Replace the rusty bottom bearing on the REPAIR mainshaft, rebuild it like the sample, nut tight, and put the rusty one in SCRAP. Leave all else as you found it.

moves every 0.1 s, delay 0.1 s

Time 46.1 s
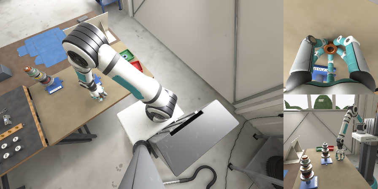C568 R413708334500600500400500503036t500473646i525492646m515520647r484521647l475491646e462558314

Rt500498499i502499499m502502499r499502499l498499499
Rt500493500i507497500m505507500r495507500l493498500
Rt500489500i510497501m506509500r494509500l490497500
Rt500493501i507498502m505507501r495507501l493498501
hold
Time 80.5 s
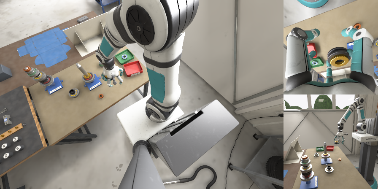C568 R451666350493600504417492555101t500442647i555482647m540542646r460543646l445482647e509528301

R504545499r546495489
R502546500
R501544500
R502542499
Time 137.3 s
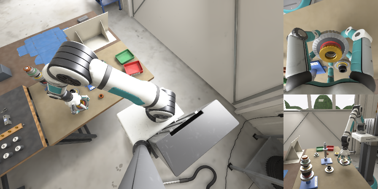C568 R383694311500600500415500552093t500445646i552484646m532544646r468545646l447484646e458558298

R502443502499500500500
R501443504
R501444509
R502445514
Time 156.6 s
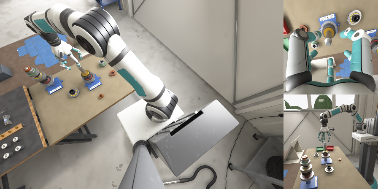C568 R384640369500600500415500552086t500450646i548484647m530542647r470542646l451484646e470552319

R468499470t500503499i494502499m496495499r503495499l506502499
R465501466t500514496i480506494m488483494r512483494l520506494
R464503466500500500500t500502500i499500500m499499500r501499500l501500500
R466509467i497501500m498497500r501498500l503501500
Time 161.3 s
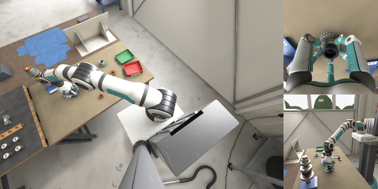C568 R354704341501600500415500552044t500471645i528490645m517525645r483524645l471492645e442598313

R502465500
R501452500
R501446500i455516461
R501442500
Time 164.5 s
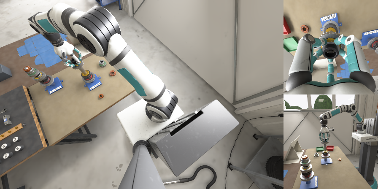C568 R387643371500600500415500552044t500471645i528491645m518525645r483524645l471492645e472552320

R501510499
R502510499
R502511500
R503513499500500500500t500529480i456513462m475462462r527464463l544513462
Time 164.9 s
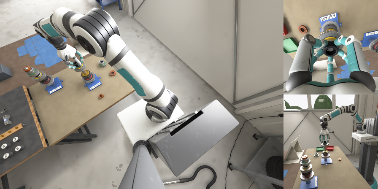C568 R387648371500600500415500552038t500475643i527492645m515524645r484522644l473492645e470553320

R502515499
R502519499
R502522499
R502523499
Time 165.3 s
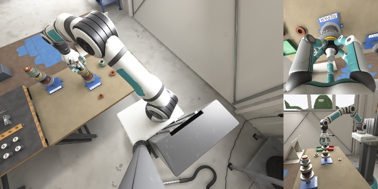C568 R387656371500600500415500552037t500475643i527492645m515523645r484521644l474492645e469555321

R502520499
R502515499
R502509499
R502509500m474463463r526465464l543514463
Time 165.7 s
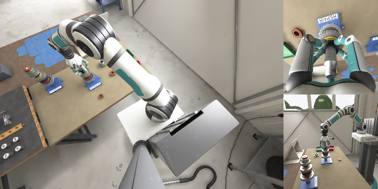C568 R387666371499600500415499552037t500474643i527492645m515523645r484521644l474492645e466559323

Rt500521488i465511475m480471476r520473477l534511476
R502508499t500501498i489503494m495491494r506493495l510503494
R502507499t500487503i509497501m507508501r493510502l490497501
R502506499t500484504i513496502m509512502r491514503l486496502
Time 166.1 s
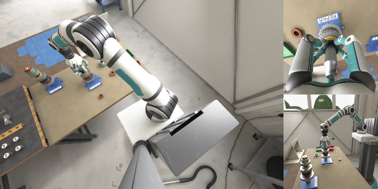C568 R386666372499600500415499552037t500474643i527491645m515523644r484521644l474491645e465559324

Rt500483504i515495503m511514503r490516503l484495503
Rt500491502i513496502m506508502r494509502
Rt500499500i504499501m502502501r499502501l497499501
Rr501499500l501500500
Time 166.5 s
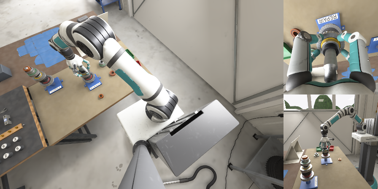C568 R387668371500600500415500552070t500456647i541487647m525534647r475535647l459487647e465560323

R502497500i498501500
R501492500
R501485500
R502472499
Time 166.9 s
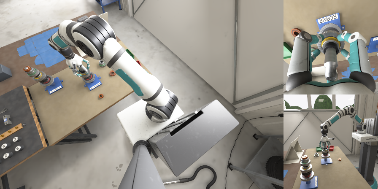C568 R387666371500600500415500552067t500458647i540487647m525534647r476533647l460487647e466559323

R502461499
R502454499
R502453500t500499500i501499500m501501500r499501500l499500500
R502461503t500495500i504498500m503504500r497504500l496499500
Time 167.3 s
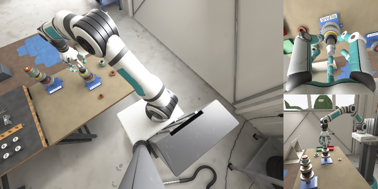C568 R387649371500600500415500552067t500458647i540487647m525534647r476533647l460487647e469554321

R504473507t500492500i508497500m505507500r495507500l493498500
R507484516l493498500
R510492527
R515498538
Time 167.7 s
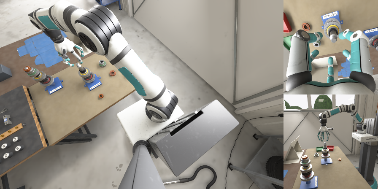C568 R388639375500600500415500552080t500452647i546485647m528539647r472539647l455485647e472552321

R517499545
R518502548
R518504548
R518511546
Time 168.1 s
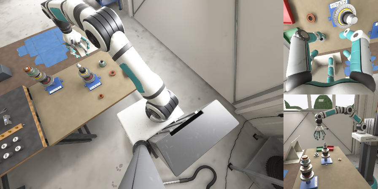C568 R395640396500600500415500552084t500451647i548484647m529540647r471540647l453485647e472557330

R517518544
R515529538
R512536532
R509543523
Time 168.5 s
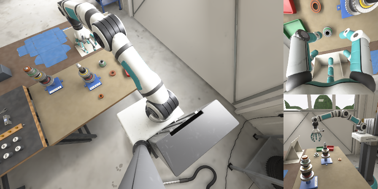C568 R401648412500600500415500552084t500450647i548484647m529540647r471540647l453485647e472568340

R506547515
R504550507
R502550502
R502549500
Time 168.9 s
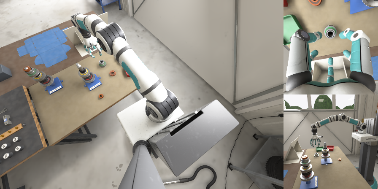C568 R403668419500600500415500552084t500450647i548484647m529540647r471540647l453485647e470579347

R502545500
R502536500
R501525499
R501515499
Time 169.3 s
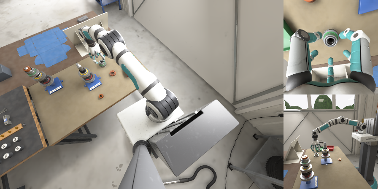C568 R404689420500600500415500552084t500450647i548484647m529540647r471540647l453485647e468588349

R501509499
hold
R501500500
hold
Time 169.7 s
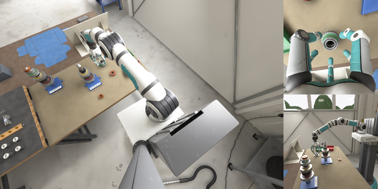C568 R404693420500600500415500552084t500450647i548484647m529540647r471540647l453485647e467591350

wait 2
R502503500
R502508500
R502517500
R501523500
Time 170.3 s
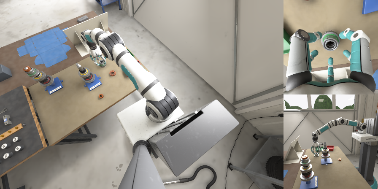C568 R404695420500600500415500552084t500450647i548484647m529540647r471540647l453485647e467592350

R501523500
R501519500
R502513499
R502508499
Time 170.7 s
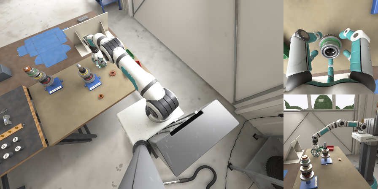C568 R404704420500600500415500552084t500450647i548484647m529540647r471540647l453485647e466599351

R501503499
R501501500
hold
Rt500502500i498501500m499498500r501498500l502500500
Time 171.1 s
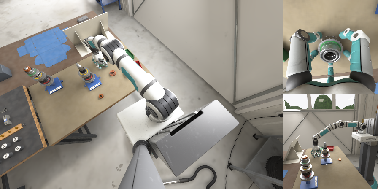C568 R403707420500600500415500552084t500450647i548484647m529540647r471540647l453485647e466601352

Rt500506500i495502500m497495500r503496500l505502500
Rt500509500i491503500m495493500r505493500l508503500
Rt500511500i489503500m493491500r506491500l511503500
Rt500506500i494502500m496496500r503496500l505501500
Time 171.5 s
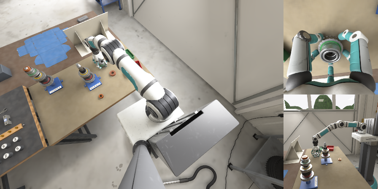C568 R404708420500600500415500552072t500457647i542486647m526536647r474536647l458487647e466601352

Rt500500499i495502500m496496500r503496500l505501500
Rt500505498i494502498m496495498r503495498l506502498
Rt500512496i485505495m491487495r509488495l515505495
Rt500519494i477507491m487481491r513481491l523507491
Rt500519494i476507490m486481491r514481491l523507491
Rl523507491
Ri477507491m487481491
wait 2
R501494499
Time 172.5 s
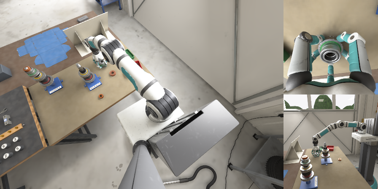C568 R404708420500600500415500552063t500460647i537488647m523532646r477532646l462488646e466601352

R501489499
R501479500
R502470500
R502459500
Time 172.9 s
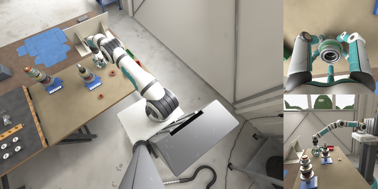C568 R404704419500600500415500552063t500460647i537488647m523532646r477532646l462488646e467598351

R501453500
R501448500
R502446499
R502445499
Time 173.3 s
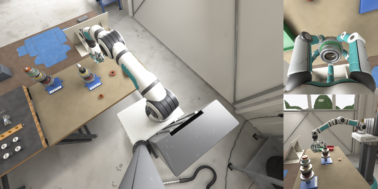C568 R404686420500600500415500552063t500460647i537488647m523532646r477532646l462488646e468587349

R502445499i477506491r513480491l524505491
R501445497
R499446494
R497450487
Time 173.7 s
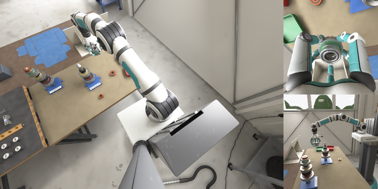C568 R404664419500600500415500552063t500460647i537488647m523532646r477532646l462488646e471576346

R496454481
R494460475
R492466471
R490474463
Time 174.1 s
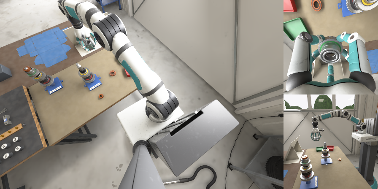C568 R402647413500600500415500552063t500460647i537488647m523532646r477532646l462488646e473566340

R488479458
R486486453
R485491452
R486495454
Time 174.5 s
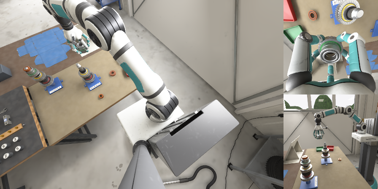C568 R395637395500600501415500552063t500460647i537488647m523532646r477532646l462488646e473557330

R488496458
R490497465
R492498473
R496502481
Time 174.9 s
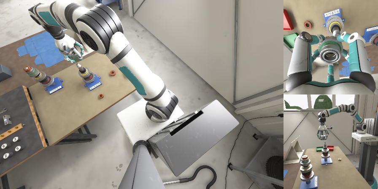C568 R389637377500600501415500552063t500460647i537488647m523532646r477532646l462488646e473551322

R498506488
R500507494
R501505498
R502501499
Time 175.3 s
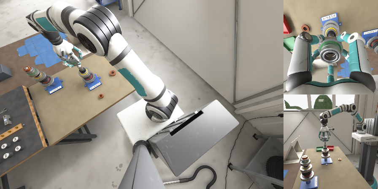C568 R387640371500600500415500552063t500460647i537488647m523532646r477532646l462488646e472551319

hold
R502497500
hold
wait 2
R500500500t500528487i464510481m480470482r520469482l537509481
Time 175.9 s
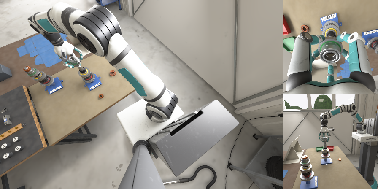C568 R387641371500600500415500552063t500460647i537488647m523532646r477532646l462488646e472551319

R499504500t500540477i451515465m471458466r529458466l550514465
R500508500t500541476i450515463m470458464r530457464l551514463
R501509500500499501500m471458465r529458465
R502510499t500539477i451515465m471459466r529458466l550514464
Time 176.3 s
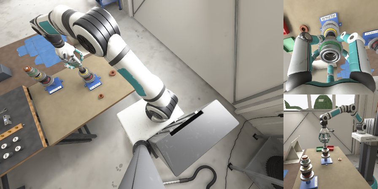C568 R387645371500600500415500552062t500461646i536488646m523531646r477531646l462488646e471552320

R502510499t500539478i452514466l550513465
R501510500
R501511500i451514465l550513464
R502511500
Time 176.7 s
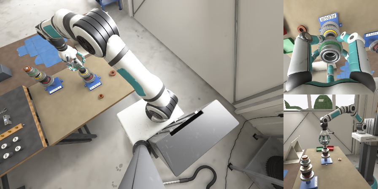C568 R387650371499600500414499551062t500461646i536488646m522531646r477531646l462488646e470554321

R502513500
R502512500
R501511499
R501508500
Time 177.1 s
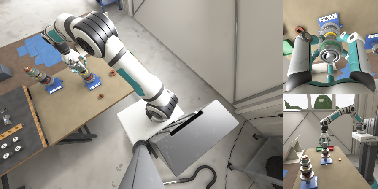C568 R387657371500600500414500551062t500461646i536488646m522531646r477531646l462488646e468555322

R501507500t500532485i460512476m476466477r524466477l542511476
Rt500512496i484505495m491487495r509487495l516504495
R501500500t500499500i500500501m500500501r500500501l500500501
Ri501500500m500501500l499500500
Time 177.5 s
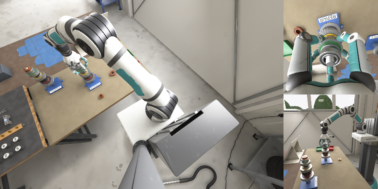C568 R386660371499600500414499551063t500460646i537487647m523531646r477532646l462488646e467557322

Rr500501500
Rt500500499i500500499m500500499r500500499l500500499
R502500499t500498499i501500499m501502499r499502499l498500499
Rt500494500i507498500m505507500r496506500l495498500
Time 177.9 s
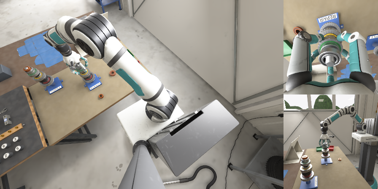C568 R386660371499600500414499551067t500457646i539487647m524532646r476533647l459487647e467557323

Rt500491500i510497500m507510500r494509500l491497500
Rt500494500i508498500m505507500r495507500l494498500
Rt500498500i504499500m502503500r498503500
hold
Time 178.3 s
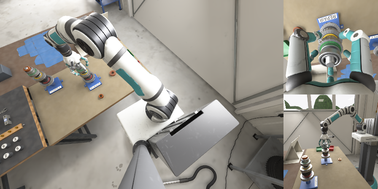C568 R387661371499600500414499551084t500450646i547484646m529540646r471540647l453485646e467557322

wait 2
R502494500500501500500t500501500i499501500m499499500r501499500l501500500
R502488500t500504500i495502500m497496500r503496500l505501500
R502482500t500508500i492503500m495494500r505493500l508502500
R501479500r504495500
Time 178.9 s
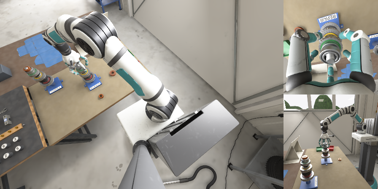C568 R387658371500600500415500552080t500452646i546485647m528539646r472539647l454485646e468556322

R501477499t500510497i485505496m491488496r509487496l514505496
R502478499t500500501i499500500m500499500r500499500l500500501
R502481499t500501501i499500501m500499501r501499501l501500501
R502486500t500505500i493502499m496494499r505494499l507502499
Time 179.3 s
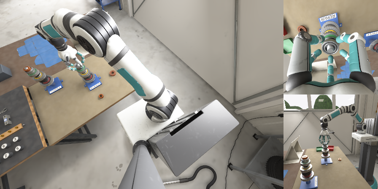C568 R387648371499600500415499552062t500460646i536488645m523531645r478530645l463488645e470553321

R502492500t500523491i469510486m481474486r519474486l531510485
Rt500501500i500500501m500500501r500500501l501500500
Ri508497503r495507503l492498503
Rt500492505i511496507m507510507r493509507l488496507
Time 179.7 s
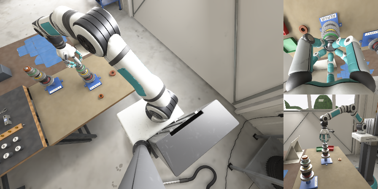C568 R387646371500600500415500552029t500474642i519494640m512517640r488516640l480493639e471552320

Rt500502502i500500502m500500502r500500502l499500503
Rt500509500i496501500m497497500r502497500l505502500
Rt500505500i495502500m497496500r503496500l504501500
Rt500505500i496502500m497496500r503496500l505502500
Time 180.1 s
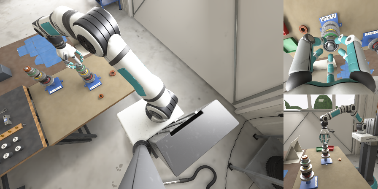C568 R387646371500600500415500552046t500469646i529490647m519526646r482525647l470490646e471552320

Rt500503500
Rt500505499i494502498m496495498r504495498l506502498
Rt500517492i478507488m487481488r513481488l522507488
R501499500t500502499i497501499m498498499r502497499l503501499
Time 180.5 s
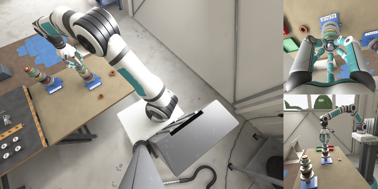C568 R387646371500600500415500552038t500473646i526492646m516522646r485521646l474492646e471552320

R501502500t500497501i504498502m502503502r497504502l496499502
R501506499t500491504l489496506
R502509499
R502511500t500498501
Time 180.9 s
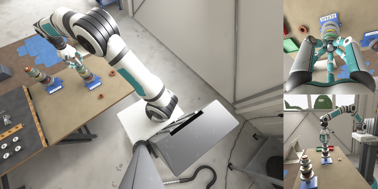C568 R387648371499600500415499552033t500475645i523492645m514520645r486519645l477492645e470553321

R502514500i503499501m502502501
R502517500t500498502i503499502m502502502r498503502l498499502
R502518499i504499502m502503502l497499502
R502520499t500497502r498504503
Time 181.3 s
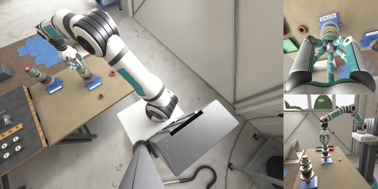C568 R386650372499600501415499552033t500475646i523492645m514520645r486519645l477492645e469554322

R502519500m503504502r497504502l496499502
R502519500499500499500t500496502i505499502m503504502r497504502
Rt500495503i505499503m503504503r497504503l496498503
Ri506498503r496505503l495498503
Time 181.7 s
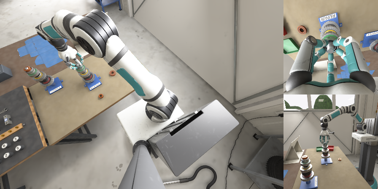C568 R386650372499600500415499552033t500476645i523493645m514520645r486520646l477493645e468554322

R502518500t500494503m504504503l495497503
R502513500i507498503m504505503l494497503
R502505500t500493503r495506503
R502491500i507498503
R503476499t500497501i508498503m505506503r495507503l492497503
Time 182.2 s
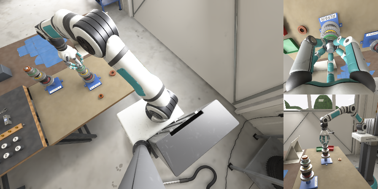C568 R386649371500600500415500552039t500471648i526492647m516522647r484522647l475492647e469554321

R505470495500497500500t500498499i504498500m503504500r497504500l494498500
R509476490500493500500t500496498i504498498m503504498r498503498l495499498
R515487480500485500500t500495498i504499498m502504498r498503498l496499498
R521494471500477500500t500496499i503499499
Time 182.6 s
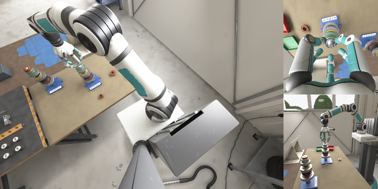C568 R389640368500600500411500546051t500467647i532490647m520527647r480527648l468490647e473550319

R527498463500470500500
R531500459500467500500
R532504457500466500500
R530510459500466500500
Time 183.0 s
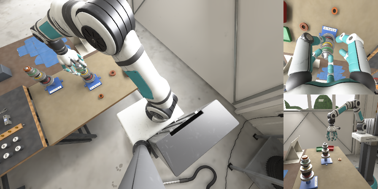C568 R400640352500600500400500502056t500464647i534489647m521529647r479529647l466489647e483539310

R527520463500470500500
R523529468499475499500
R518539476499481499500
R512546485500487500500
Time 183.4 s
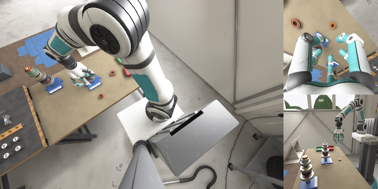C568 R410650337500600500408500461056t500464647i534489647m521529647r479529647l466489647e490534303

R507550492500493500500
R503551497
R502552499
R501552500
